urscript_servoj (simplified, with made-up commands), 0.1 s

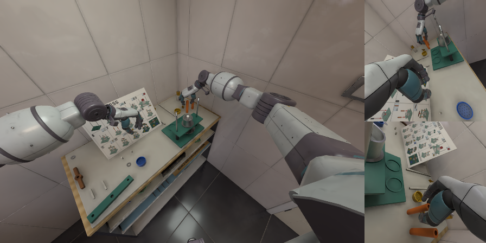R joints 77 36 -71 55 103 -57 -77, 881 -267 943, 25 -6 -97, 21 98 -1, 38, tips 21 29 153, 33 87 155, 9 87 155. L joints 74 54 -74 117 63 -58 20, 612 118 1032, -1 1 -100, -72 69 1, 25, tips 22 -35 153, 34 -80 155, 9 -80 155. Torso joints 558. Base. Head -15 46. Camera 120 -21 1540, 67 -18 -72, -26 -97 0
right: servoj([1.3355, 0.6270, -1.2401, 0.9542, 1.7939, -0.9866, -1.3507])
right: rq_move(174)
right: set_thumb([0.021, 0.029, 0.153])
right: set_index([0.033, 0.087, 0.155])
right: set_middle([0.009, 0.087, 0.155])
left: servoj([1.2860, 0.9386, -1.2832, 2.0374, 1.0991, -1.0151, 0.3414])
left: rq_move(202)
left: set_thumb([0.022, -0.035, 0.153])
left: set_index([0.034, -0.080, 0.155])
left: set_middle([0.009, -0.080, 0.155])
set_torso([0.558])
set_base([0.000, 0.000, 0.0000])
set_head([-0.2607, 0.7983])

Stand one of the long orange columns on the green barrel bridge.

right: rq_move(197)
right: set_thumb([0.021, 0.033, 0.153])
right: set_index([0.033, 0.081, 0.155])
right: set_middle([0.009, 0.081, 0.155])
left: set_thumb([0.022, -0.036, 0.153])
left: set_middle([0.009, -0.081, 0.155])
set_base([0.000, 0.000, -0.0002])
